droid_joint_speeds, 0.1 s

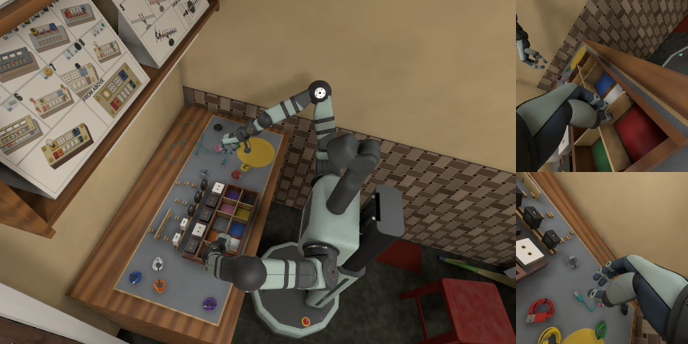R joints 159 36 11 120 28 1 -25, 502 -283 162, 1 1 -100, 100 0 1, 15, tips 13 25 104, 20 53 105, 5 53 105, -8 34 55. L joints 134 22 9 117 -18 -25 -95, 402 116 49, 0 -4 -100, 7 100 -4, 0, tips 12 -35 104, 19 -44 106, 4 -44 104, -8 -36 47. Torso joints 639. Base. Camera 292 559 1224, 4 -59 -81, -97 -21 10

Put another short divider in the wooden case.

[-0.01, 0.00, 0.00, -0.01, 0.00, 0.00, 0.00, 0.80, 0.000, 0.000, 0.000, 0.000, 0.000, 0.000, 0.000, 0.000, 0.000, 0.000, 0.000, 0.000, -0.03, 0.00, 0.00, -0.03, -0.01, -0.01, -0.01, 1.00, 0.000, 0.000, 0.000, 0.000, 0.000, 0.000, 0.000, 0.000, 0.000, 0.000, 0.000, 0.000, 0.000, 0.000, 0.000, 0.00]
